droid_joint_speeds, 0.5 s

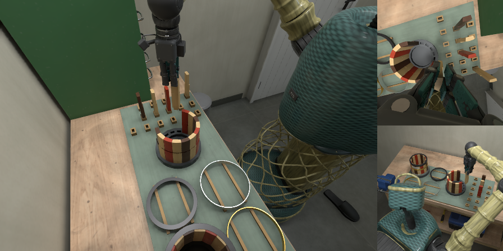R joints 136 17 56 96 133 74 72, 705 34 283, 0 -1 -100, -24 -97 1, 13. Torso joints 590. Base. Camera 690 563 653, -6 -65 -76, -100 8 1

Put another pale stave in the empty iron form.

[-0.19, -0.06, -0.04, 0.10, -0.17, -0.23, -0.11, 0.94, 0.000, 0.000, 0.000, 0.000]
